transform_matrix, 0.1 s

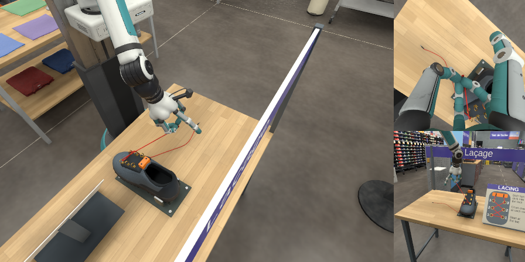R 656 -156 237, 27 24 -93, -8 -96 -27, 2, tips 0 -8 133, 90 -29 145, 6 7 135, -6 8 135, -89 -29 145. Base. Camera 1028 -482 849, -39 46 -80, 76 65 0
matrix: 0.958 -0.082 0.273 0.656 -0.150 -0.960 0.235 -0.156 0.243 -0.267 -0.933 0.237; gripper: 0.002; thumb: 0.000 -0.008 0.133; index: 0.090 -0.029 0.145; middle: 0.006 0.007 0.135; ring: -0.006 0.008 0.135; little: -0.089 -0.029 0.145
base: 0.000 0.000 0.000

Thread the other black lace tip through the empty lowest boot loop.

matrix: 0.966 -0.118 0.231 0.679 -0.171 -0.959 0.226 -0.103 0.195 -0.258 -0.946 0.234; gripper: 0.000; thumb: 0.000 -0.001 0.127; index: 0.089 -0.029 0.145; middle: 0.000 0.000 0.128; ring: -0.001 0.001 0.128
